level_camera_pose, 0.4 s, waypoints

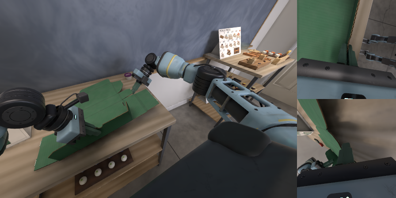R -94 367 465, -57 68 -46, 67 71 23, 0. L -199 347 195, 37 90 22, 50 1 -87, 3. Base. Camera 432, 0 68 74, 100 0 0
R477592366443568454567571523000 L450587299537590522550501413003 B500500500

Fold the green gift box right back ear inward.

R472587363443568454567571523000 L452589299534592519549500413001
